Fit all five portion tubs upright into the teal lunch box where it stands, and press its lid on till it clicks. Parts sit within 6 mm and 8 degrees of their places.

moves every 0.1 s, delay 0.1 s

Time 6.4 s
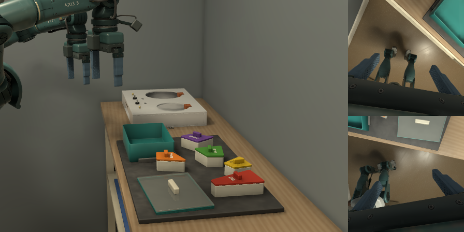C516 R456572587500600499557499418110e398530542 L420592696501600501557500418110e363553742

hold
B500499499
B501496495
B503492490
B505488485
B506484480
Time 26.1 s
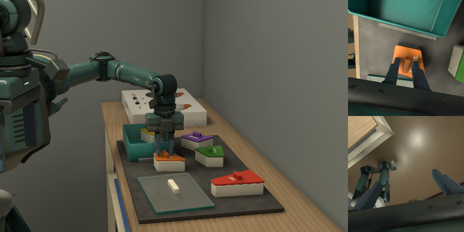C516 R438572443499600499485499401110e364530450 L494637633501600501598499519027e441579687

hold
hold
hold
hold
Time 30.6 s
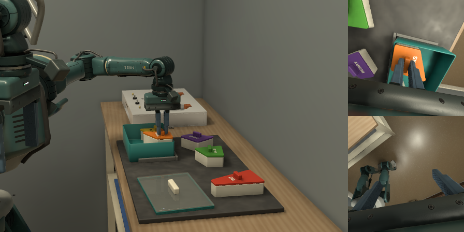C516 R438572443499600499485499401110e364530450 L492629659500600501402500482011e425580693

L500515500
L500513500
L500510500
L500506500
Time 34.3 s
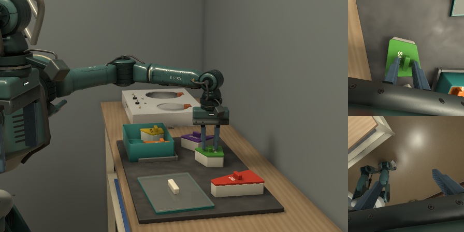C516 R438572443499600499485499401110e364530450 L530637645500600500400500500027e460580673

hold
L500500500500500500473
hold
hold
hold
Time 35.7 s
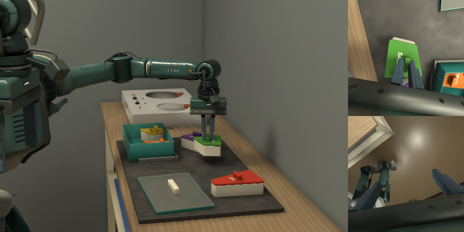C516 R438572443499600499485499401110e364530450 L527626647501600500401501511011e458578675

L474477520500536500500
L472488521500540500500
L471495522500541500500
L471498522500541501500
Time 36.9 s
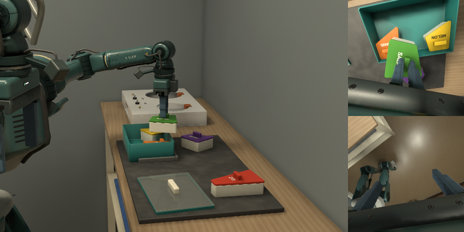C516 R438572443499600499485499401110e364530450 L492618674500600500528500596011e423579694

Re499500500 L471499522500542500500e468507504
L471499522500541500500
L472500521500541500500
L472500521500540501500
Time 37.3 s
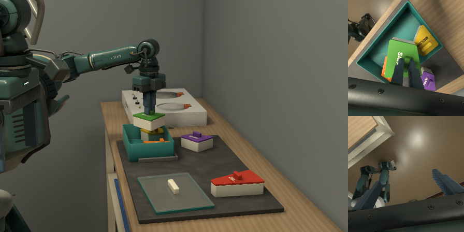C516 R438572443499600499485499401110e364530450 L479618684501600501578499563011e409582696

L477499518500534501500
L482499514500526500500
L489500508500516500500
L494500504500508500500
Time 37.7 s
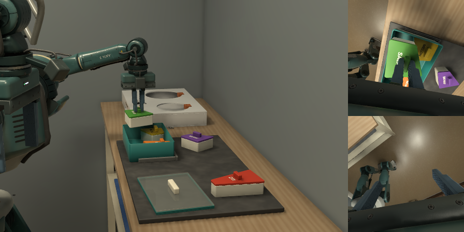C516 R438572443499600499485499401110e364530450 L470618690501600500597499523011e399583696

L499500501501503500500
hold
hold
hold
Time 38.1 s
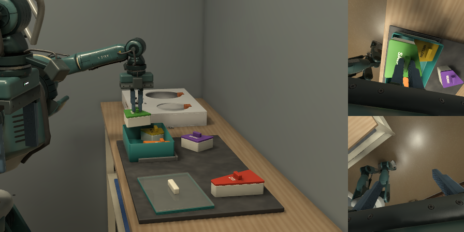C516 R438572443499600499485499401110e364530450 L470618691500600501598499519011e397583695

L500504500
L500508500499500500500
L500512500
L500513500e498505499
L499513500e497503500
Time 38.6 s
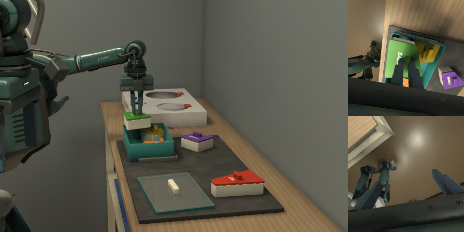C516 R438572443499600499485499401110e364530450 L470621691500600500598500519011e396583695

L498512499e496502499
L498514499
L500513499
L499517501
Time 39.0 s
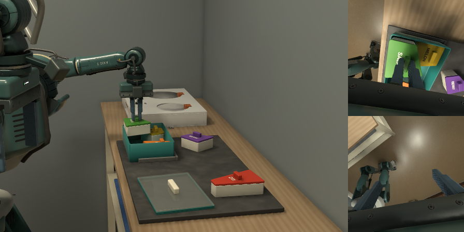C516 R438572443499600499485499401110e364530450 L469627691500600500598499519011e395584695

L500516501
L500515501
L500513501
L500510501
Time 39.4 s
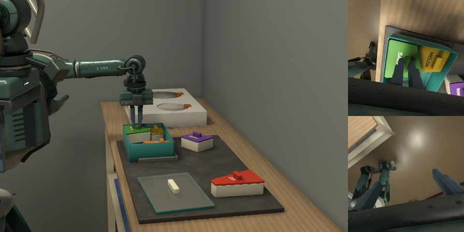C516 R438572443499600499485499401110e364530450 L469633691500600500598500519011e394584695

L500507501
hold
hold
L499501500500500500516
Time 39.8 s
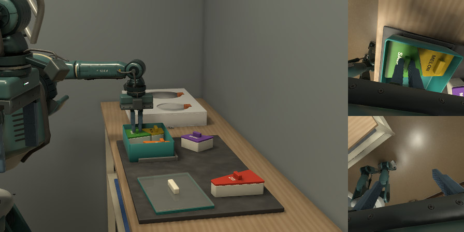C516 R438572443499600499485499401110e364530450 L469636691501600500598499519011e394584695

hold
hold
hold
L500499500
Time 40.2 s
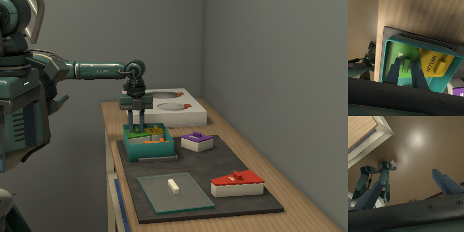C516 R438572443499600499485499401110e364530450 L469636691500600500598499519027e394584695

L501495500
L501489500
L503482499
L507479499500498500500
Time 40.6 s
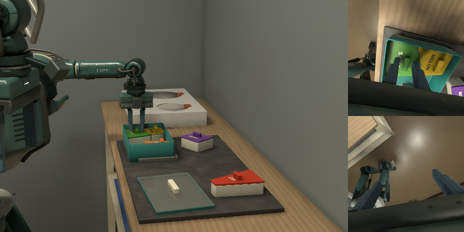C516 R438572443499600499485499401110e364530450 L469633691501600500598499519027e394584695

L517485497500495500500
L529494496500491500500
L542499494500487500500e543496501
L552500492500484500500
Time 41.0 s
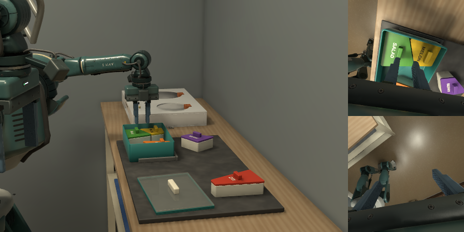C516 R438572443499600499485499401110e364530450 L476628690501600500597499526027e401582696

L557500491500482500500
L558500491500482500500
L557500491501482500500
L555501492501483500500
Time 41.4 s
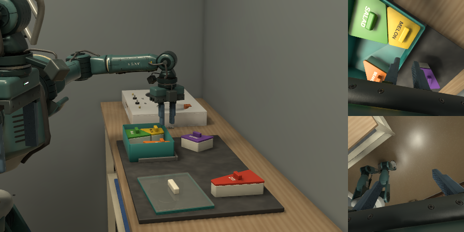C516 R438572443499600499484499401110e364530450 L499628687500600500587500548027e424580693

L548501493500485499500
L537501495500488499500
L523500497501493499500
L511499499501497499500e509496494
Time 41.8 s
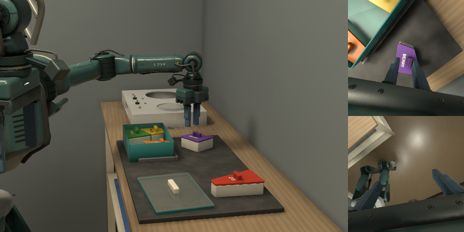C516 R438572443499600499485499401110e364530450 L519628684500600500575500566027e444578685

L504500500
hold
L500500500500500500500
hold
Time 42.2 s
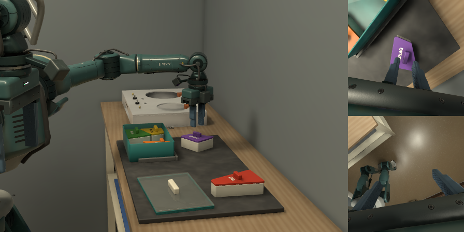C516 R438572443499600499485499401110e364530450 L522628683500600501573499568027e446577684

L500501500
L500506500
L500512500
L500516500
L500517500
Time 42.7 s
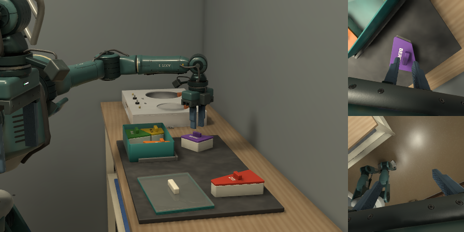C516 R438572443499600499485499401110e364530450 L522631683500600501573499568027e446578684

L500514500
L500511500
L500506500
hold
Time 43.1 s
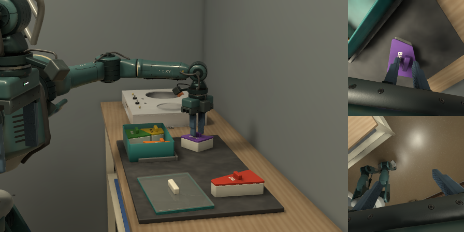C516 R438572443499600499485499401110e364530450 L522637683500600501573499568027e446579684

hold
L500500500500500500473
hold
hold
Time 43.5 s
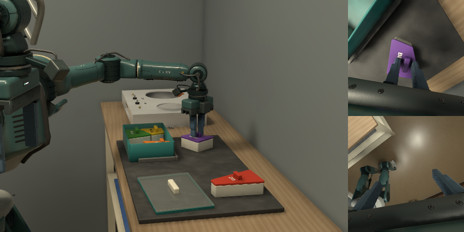C516 R438572443499600499485499401110e364530450 L522637683500600501573499568019e446580684

hold
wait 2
L500499500
L500495500
L499488500
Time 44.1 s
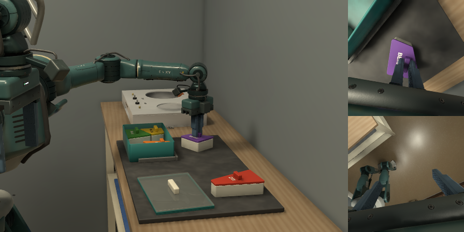C516 R438572443499600499485499401110e364530450 L522637683500600501573499568011e446580684

L497477499500501500500
L494466497500502500500
L485462491500505500500
L475465486500509500500
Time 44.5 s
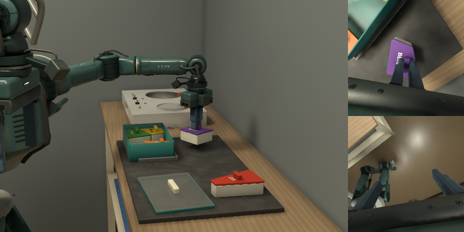C516 R438572443499600499485499401110e364530450 L520628683500600501574499567011e445578684

L463476480499513500500
L454487476499516501500
L449495473500518501500
L447498472500518501500
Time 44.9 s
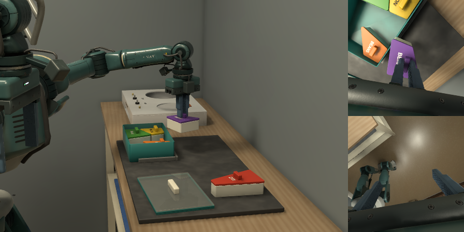C516 R438572443499600499485499401110e364530450 L506618675501600501584499554011e433577690

L448500472499518501500
L449501473499517501500
L457501477499515501500
L466500481499512501500
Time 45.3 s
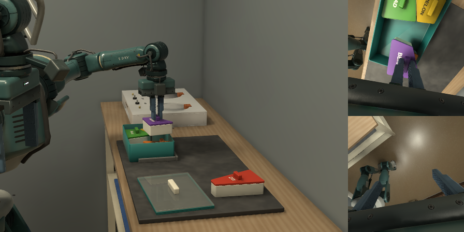C516 R438572443499600499485499401110e364530450 L485618664501600501595499531011e418580695

L479500488499507501500
L490500494500504500500
L497500498
hold
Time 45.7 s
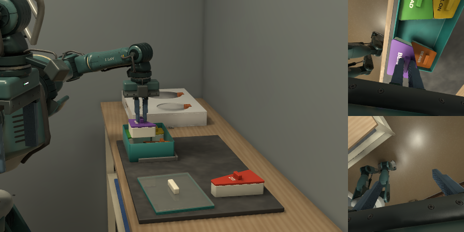C516 R438572443499600499485499401110e364530450 L475618659501600501598499519011e412581696

hold
L499504499
L499508499
L499511500
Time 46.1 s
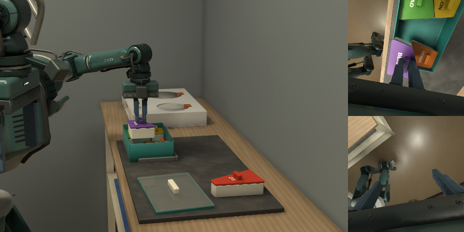C516 R438572443499600499485499401110e364530450 L475619658501600501598499518011e411581696

L500512500e498504500
L499513499
L498513498
L499513499
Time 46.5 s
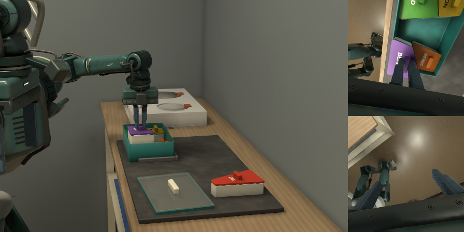C516 R438572443499600499485499401110e364531451 L474625658501600501598499518011e410582696

L500515500
L500516499
L500516499
L500515499
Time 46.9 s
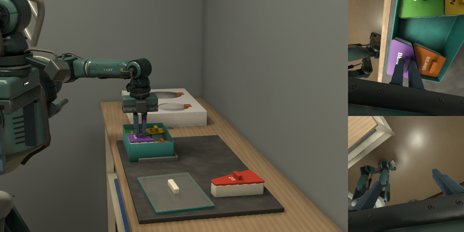C516 R438572443499600499484499401110e364531451 L474631658501600501598499518011e409582696

L500513500
L500510500
L500507499
L500503499
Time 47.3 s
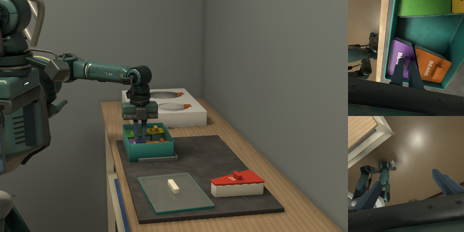C516 R438572443499600499484499401110e364531451 L474636658501600501598499518011e409582696

hold
hold
L500500500500500500516
hold
hold
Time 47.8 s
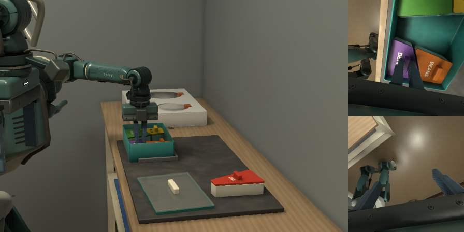C516 R438572443499600499485499401110e364531451 L474636658501600501598499518013e409582696

hold
L500497500
L500492500
L502486498
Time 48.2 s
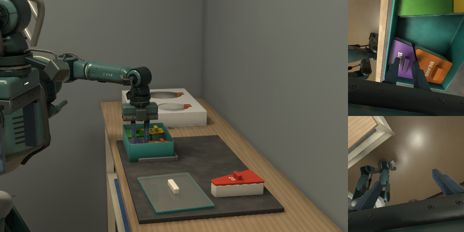C516 R438572443499600499484499401110e364531451 L474636658501600501598499518027e409582696

L505480495
L513482487
L522490478500499500500
L532497469500498500500e547492491
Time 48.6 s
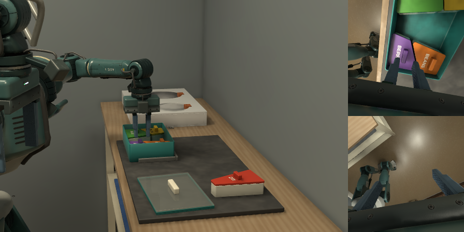C516 R438572443499600499485499401110e364531451 L477629655501600501598499518027e413581695

Re499498499 L539500462500497500500e556488485
L543501458500497500500
L545499457500497500500
L545500456
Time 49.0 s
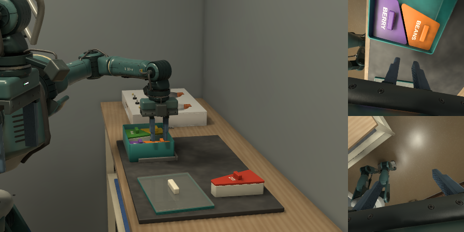C516 R438572443499600499485499401110e364530450 L492628640501600501598499522027e435577689

L545500456499498499500
L544501456500497499500
L545500456500497500500e544494457
L545500457500498500500e540494453
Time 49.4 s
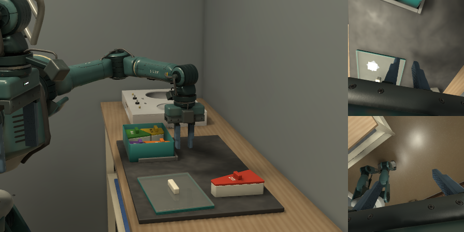C516 R438572443499600499485499401110e364530450 L513628619500600501597500526027e463574669

L545500457500498499500e536498450
L544501457500498499500e531500447
L544500458499497499500
L540500463
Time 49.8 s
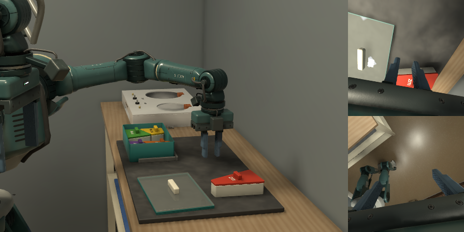C516 R438572443499600499485499401110e364530450 L530628603500600501596500529027e474573653

L533500469500498499500
L522501479
L513501489
L506500497
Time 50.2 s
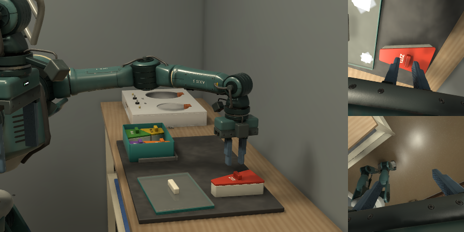C516 R438572443499600499484499401110e364530450 L544628588500600501595500532027e481575629

hold
L501500500
hold
hold
L500506500
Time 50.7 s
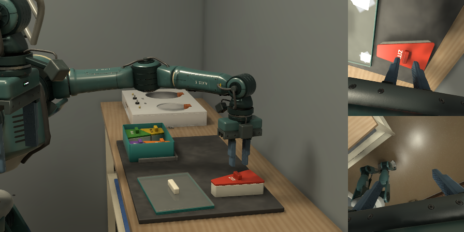C516 R438572443499600499485499401110e364530450 L545628588501600501595499532027e481575628

L499512500
L499517501
L500517501
L500514500
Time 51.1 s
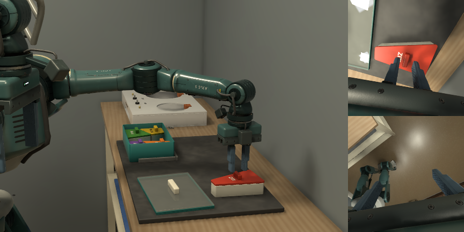C516 R438572443499600499485499401110e364530450 L545634588501600501595499532027e481577629

L500510500
L500506500
hold
hold
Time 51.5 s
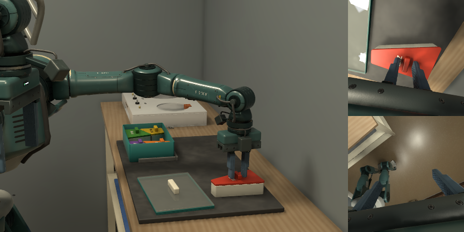C516 R438572443499600499485499401110e364530450 L545637588501600501595499532027e481579629

hold
L500500500500500500473
hold
hold
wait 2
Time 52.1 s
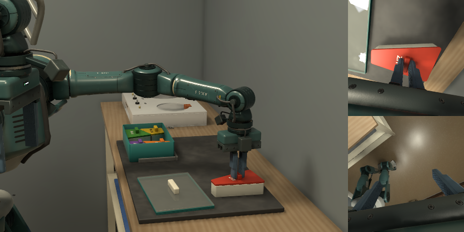C516 R438572443499600499485499401110e364530450 L545637588501600501595499532012e481579629

hold
L500497500
L500492500
L497482504
L493470510
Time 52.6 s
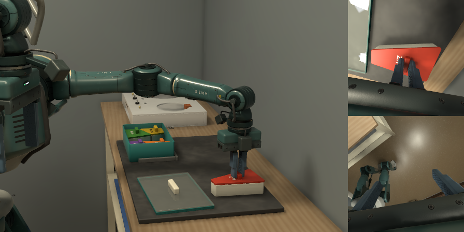C516 R438572443499600499485499401110e364530450 L545636588500600501595499532012e481578629

L485463521500501500500
L476462533500502500500
L468470544500502500500
L462482550499502501500
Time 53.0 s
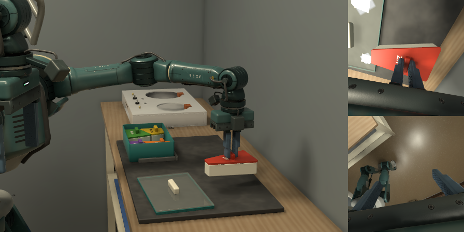C516 R438572443499600500485499401110e364530450 L539622596501600501595499531012e478572641

L460492553500502501500
L459498555500503501500
L460499554
L460500554500502501500
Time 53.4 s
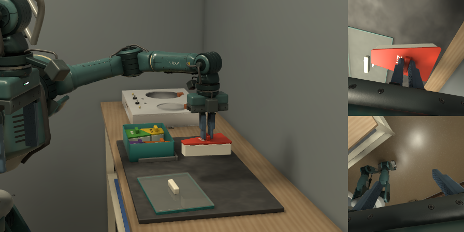C516 R438572443499600500485499401110e364530450 L523618618501600500596499527012e465571666

L460499554500503500500
L460499554500503500500
L460499554500503501500
L460500554
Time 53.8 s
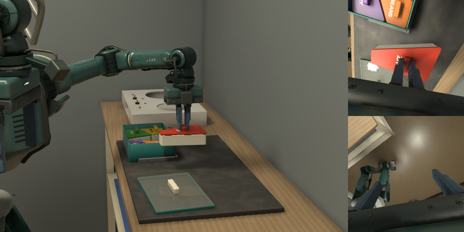C516 R438572443499600500485499401110e364530450 L504618644501600500597499524012e440575687

L461500554501502501500
L461499553501503500500
L465499547
L471500538500502500500
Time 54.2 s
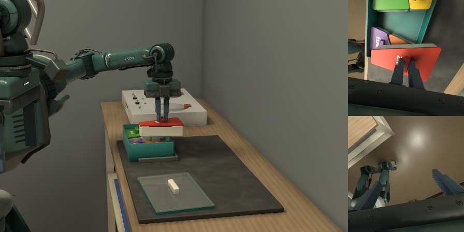C516 R438572443499600500485499401110e364530450 L490618663501600501598499520012e423579694

L481500526
L490499515
L496499506
hold
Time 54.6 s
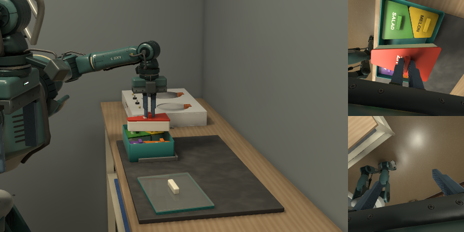C516 R438572443499600499485499401110e364530450 L481618676501600501598499518012e410582696

hold
L500499500
hold
L500501500
L500506500e499504499
L500509500
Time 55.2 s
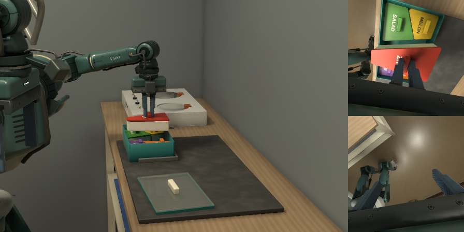C516 R438572443499600499485499401110e364530450 L481618676500600501598499519012e410582696

L500510500
L500509500
L499508500
L500504500
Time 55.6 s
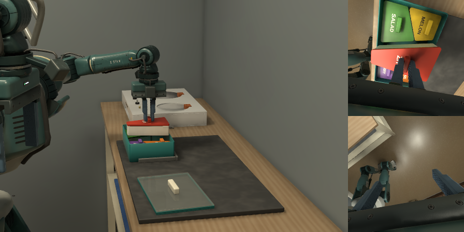C516 R438572443499600499484499401110e364530451 L481622676500600501598500519012e409583696

L500501500
hold
hold
L500503500
L500507500
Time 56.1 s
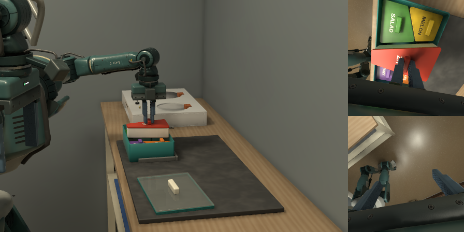C516 R438572443499600499484499401110e364530451 L481624676500600501598499519012e409583696

L500511500
L500513500
L500515500
L499515499
